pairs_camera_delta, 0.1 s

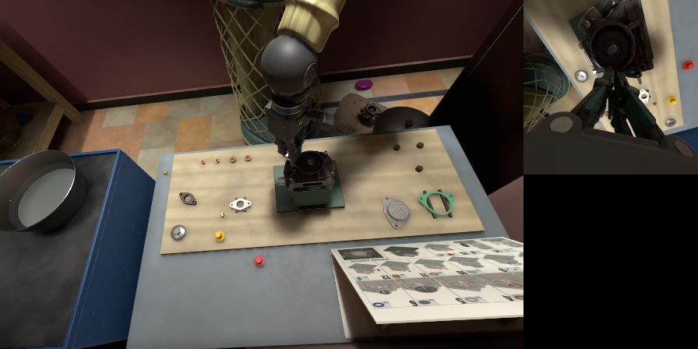R 66 -59 584, 11 47 87, -61 72 -32, 4. Camera 670, -10 -47 -87

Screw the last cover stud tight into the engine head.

position x=+4 y=-3 z=+2 rotation rx=+3.0 ry=+12.7 rz=+23.6 grip=-4
